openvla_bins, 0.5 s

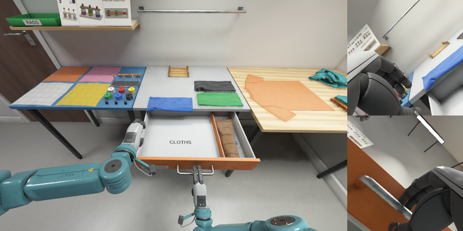R 98 256 610, 1 -48 87, 0 -87 -48, 34, tips 15 22 124, 21 71 126, 5 71 125. L -130 73 551, 0 12 99, 0 99 -12, 36, tips 15 -22 124, 21 -72 125, 4 -72 125. Base. Head 0 45. Camera 1292, 0 -71 -71

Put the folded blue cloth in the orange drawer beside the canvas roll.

128 128 126 128 128 128 90 128 128 128 128 128 128 128 128 128 128 128 128 128 128 128 95 128 128 128 128 128 128 128 128 128 128 128 128 128 128
